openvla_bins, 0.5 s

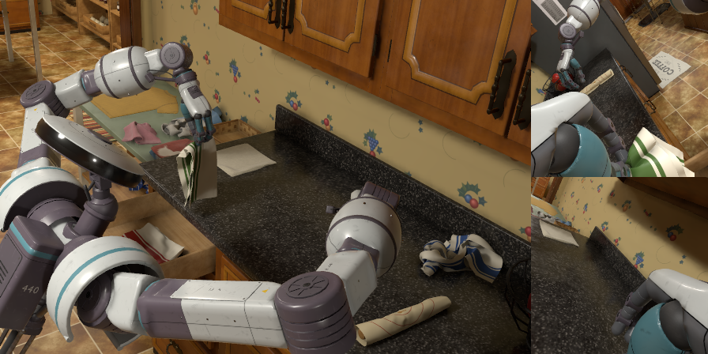R 238 139 1623, -2 72 69, 15 -68 72, 26, tips 22 35 153, 30 81 155, 6 82 155. L -202 -117 1878, 4 84 53, -61 -40 68, 0, tips 23 -52 152, 30 -70 153, 3 -61 154. Base. Camera 1957, 6 -88 -47

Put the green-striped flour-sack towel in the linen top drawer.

128 128 128 128 128 128 56 128 128 128 128 128 128 128 128 128 78 119 141 126 126 131 0 128 128 128 128 128 128 128 128 128 128 128 128
